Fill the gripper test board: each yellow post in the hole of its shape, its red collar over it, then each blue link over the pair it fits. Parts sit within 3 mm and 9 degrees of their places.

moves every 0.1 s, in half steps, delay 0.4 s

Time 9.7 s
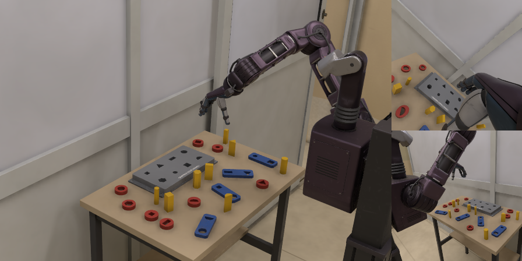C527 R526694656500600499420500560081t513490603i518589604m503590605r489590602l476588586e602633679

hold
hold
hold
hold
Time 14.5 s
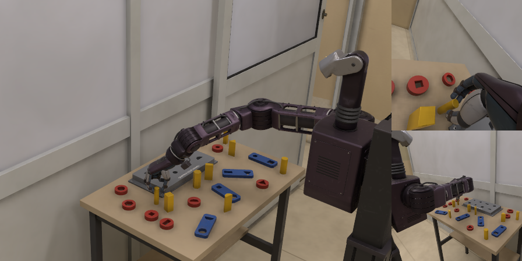C527 R484753642500600500400500503019t513523604i520555605m505555605r492534556l482533550e566697674

Rt500501500i500498500m500499500
R503486501t501507498i499497498m500498498r500500499l500500499
R504460507500502500500t501513496i499495498m499495497r500500497l500500498e504496511
R510438529499512498500t502515494i498493497m499493496
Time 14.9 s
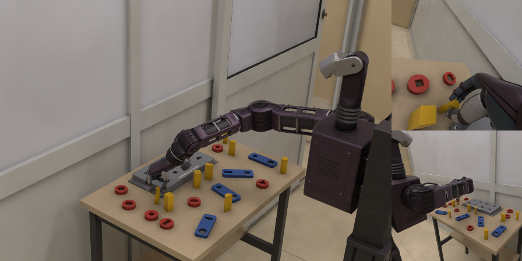C527 R484754642500600500400500503012t513526605i520550606m506550606r492534556l482533550e566699674

R521430562499528498500t501514495r500500497l501500498
R530444598498542497500t501514496i498491497m500492497l501500498
R539466621500552496500r500500498e537466562
R544490632499556494500r500500498l500500498e540472560
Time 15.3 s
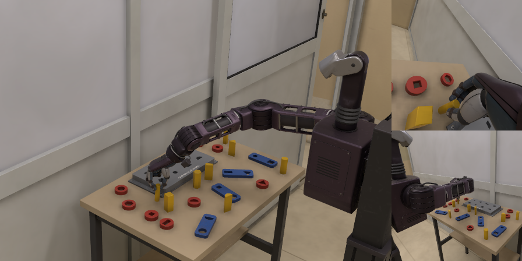C527 R484750643500600500400500504009t513527604i520549605m505549605r492534554l482533549e567698674

R542500629499556494500
R537506613498550497500i499492497r500500498l500500498
R530512589500540496500
R519514556501526497500
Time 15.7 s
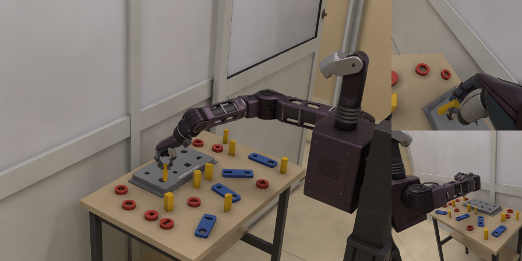C527 R490741661502600499405502530009t512527604i520549605m505549605r492534551l483533547e572693684

R508508525t502514495r500501498l500501499
R503502505
hold
hold
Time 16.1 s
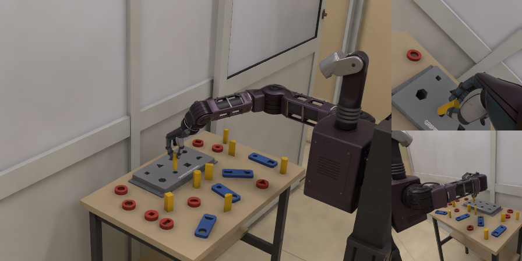C527 R497743682504600496418506557008t512527604i521548605m505549605r492533549l482533544e579692692

R498506497505500504500
R496512493509500507500r499501499l500501499
R498516492
R499514494
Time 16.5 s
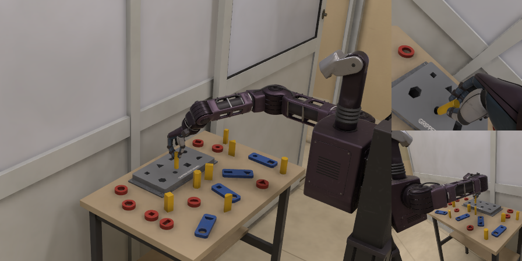C527 R498743684504600496420506560008t513528604i521548605m505549605r492534548l482534544e579692693

R501512497
R501512497
R501512497
R501514497
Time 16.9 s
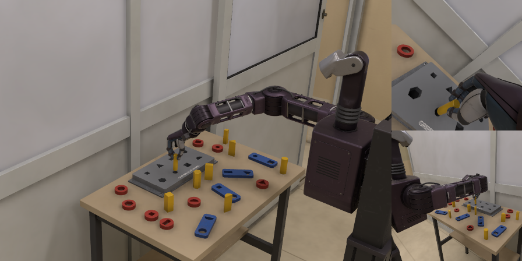C527 R497746683501600500420501560008t513528604i521548605m505549605r491535547l482535543e579694693

R501516497
R501520497
R501520497
R501518497
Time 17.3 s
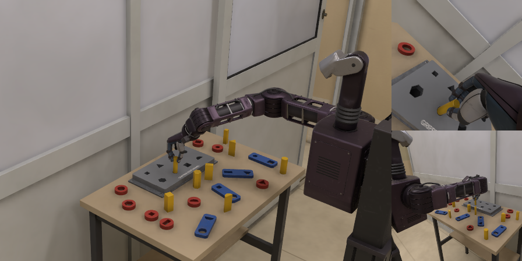C527 R497749683501600500420501560008t513528604i521548605m505549605r491535547l482535543e579695693

R501510497
hold
hold
Rt502511496i498494498m500494497r500501500
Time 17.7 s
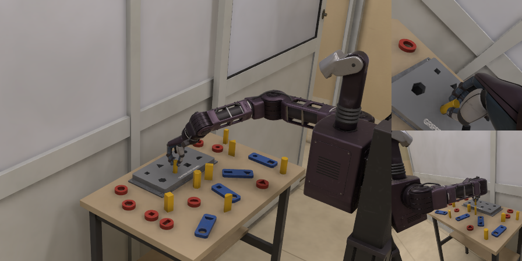C527 R497752683501600500420501560008t513528604i521548605m505549605r491535547l482535543e579697692

R501498497t501504499i499498499m500498499
Rt500499500i500501500m500501500r500499500
Rt500497500i500503500m500503500r500499500
R500494500t500495500i500505500m500505500
R500488500t500493500i500509500m500509500r500500503l500500502
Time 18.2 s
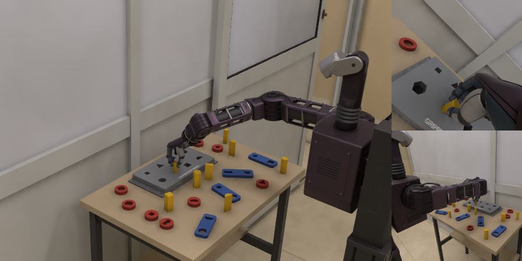C527 R497753683501600500420501560008t513527604i521548605m505549605r491535547l482535543e579698692

R502468499t500497500i500506500m500507500r500499503l500499503e499476503
R507450491t500498500i500504500r500499506l500498505
R527442468500506500500l500499503e507450512
R551452442500510500500i499501500r500499503l500500503
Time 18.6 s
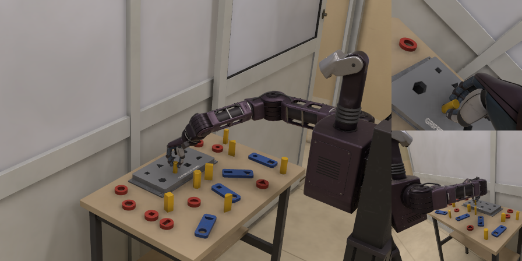C527 R497753683501600500420501560015t513524604i521552605m506552605r491535547l482535543e579698692

R576472416501514502500r500500502l501500501e503414498
R587492404500516500500l501500501e495396480
R593500398500518500500l501500501e483384456
R595502397499520498500r500500501l500500501e478396439
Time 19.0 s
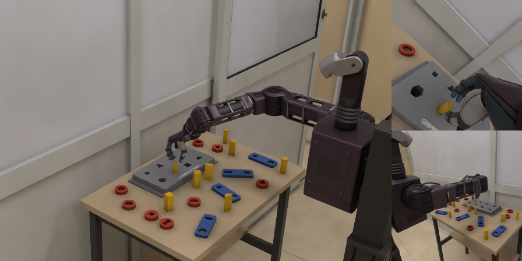C527 R499745681501600500421501561026t513520604i521558605m506559605r492534553l481533547e580692693

R597504396499520498500l500500501e472398417
R596504399499520498500e471420412
R592508404499518498500e471468431
R583510409500516500500e469494439
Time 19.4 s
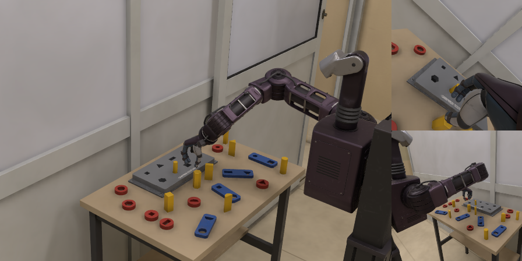C527 R513742665500600500427500568026t513520604i520559605m506559605r492533555l482533549e580676691

R568514427499514498500e471500443
R551516444502510499500e475494445
R527512468e486496464
hold
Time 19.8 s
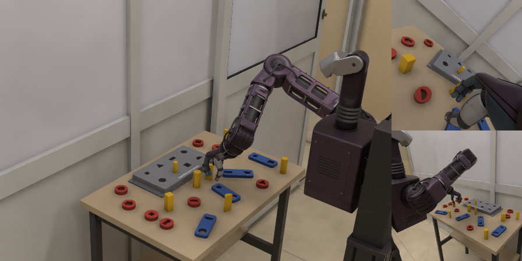C527 R531743647499600500436500577026t513520604i520559605m506559605r492533555l482533550e574661677

R502502496
R502500499
hold
R502508499
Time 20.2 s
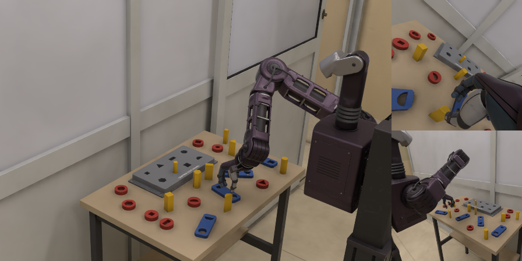C527 R541745636499600501441499581026t513520604i520559605m506559605r492533555l482533550e570661668

R502522503497502499500
R502536503t500503500i500498500m500498500
R502540503t501508499i500496499m500496499r500501499l500500499
R500536500t500505500i500495500m500495500r500501500l500500501
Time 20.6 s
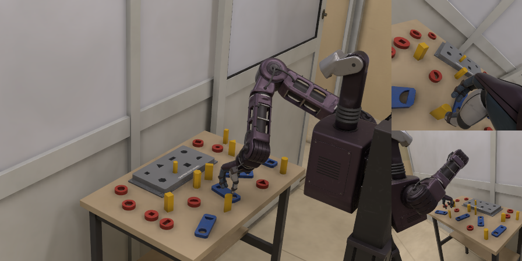C527 R541745635500600501441499581026t513520604i520559605m506559605r492533555l482533550e570661667

R500524500t500503500i500495500m500495500l500500501
R500514500t499502500m500496500r500500501
Rt500503500i500495500m500495500
R501502497t500503500i500495500m500495500
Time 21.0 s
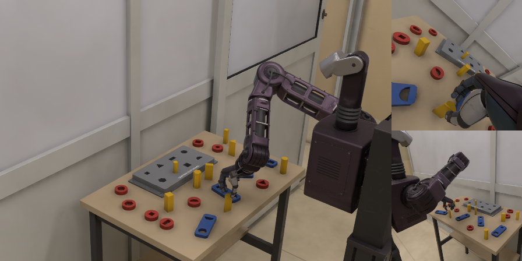C527 R541751636500600499442501581021t513523604i520557605m506557605r492534555l482533549e568665668

Rt500503500i500495500m500495500
Rt500502499i500499499m500499499
R500496500t501508497i499498498m499498498r500500499l501500499
R498476508500498500500t502514495i499495498m499495497r500500497l501500498
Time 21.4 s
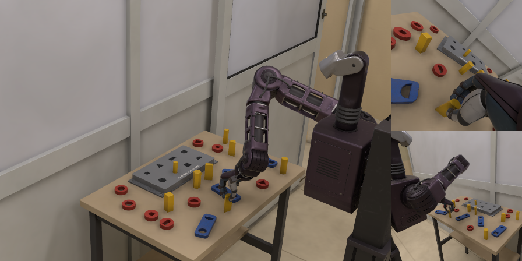C527 R541754636500600499442501581012t513527604i520551605m506551605r492534556l482533550e567668667

R493452520t502515495i499493498m499493497e525470534
R483438554500494500500t501513496l501500498e545456560
R475440587499490498500r500500498l500500498e561442568
R466444611499486498500r500500498e576440573
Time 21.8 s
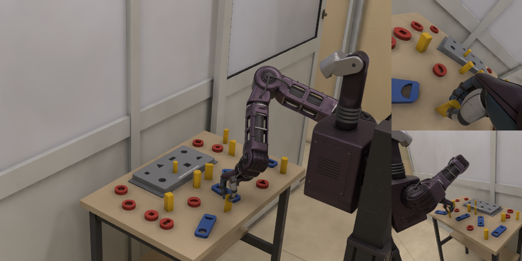C527 R541754636500600499442501581010t513527604i520549605m505549605r492534556l482533550e567668667

R462446620497486499500r500500498l500500498e583454577
R460446624497486499500e584472578
R461450626499486498500r500500498l500501498e578486572
R459464627499486498500e567510570
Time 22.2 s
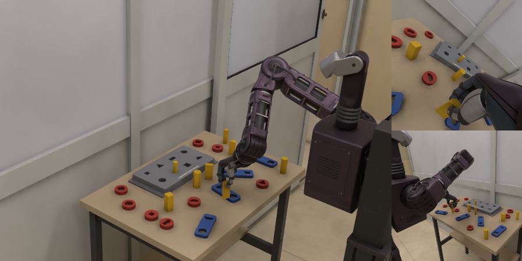C527 R538745645500600499439501579008t513529604i520549605m505549605r492534553l483533548e574660676

R458482629499486498500e558536570
R457500632499484498500r500501498l500501498e546556566
R459514631500484500500e534568557
R462532620500486500500
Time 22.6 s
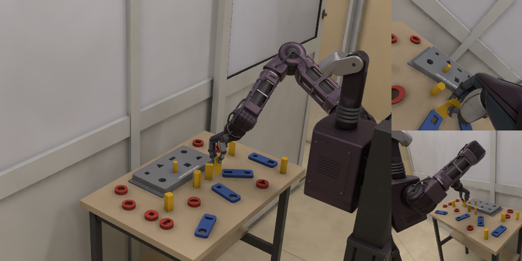C527 R531735668502600497432503573008t513529604i520549605m505549605r492534550l482533545e589654690

R467548608500488500500
R474552581500490500500t500512496r500501499
R480546556
R489528528
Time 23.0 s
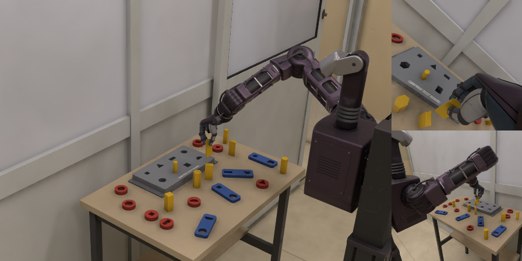C527 R524734692503600496425505566008t513529604i520549605m505549605r492535548l482535543e598662702

hold
hold
hold
hold
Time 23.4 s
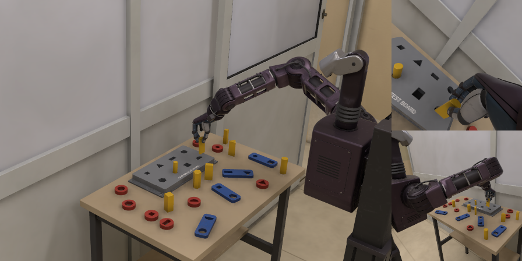C527 R519742710504600496421506561008t512529604i520549605m505549605r492535547l482535543e599673706

hold
hold
R500500496500498500500
hold
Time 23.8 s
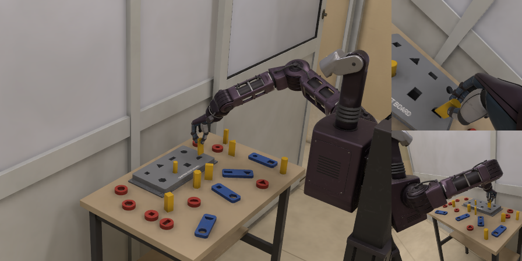C527 R518744711503600496421505561008t512529604i520549605m505549605r492536547l482535543e598674706

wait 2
R501504497506500506500
R502510496510498513500i498492497r499501500e514520512
R502514496e517522513
R502512496504498507500e508522509
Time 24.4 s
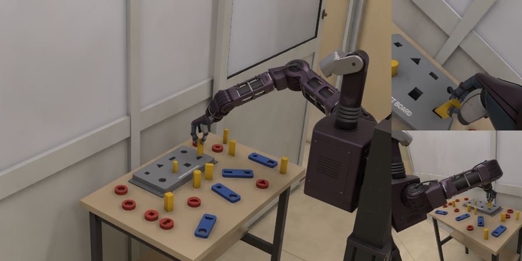C527 R518744711503600496420505560008t512529604i520549605m505549605r492536547l482535543e598674706

R501510497
R500510496
R501512497
R501514497
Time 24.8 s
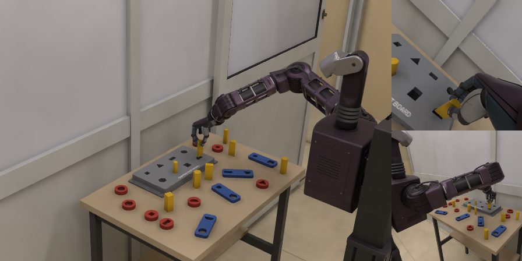C527 R518746711498600500420498560008t512529604i519549605m505549605r491536547l482535543e600677707

R501518497
R499520498
R499518498
R501516497
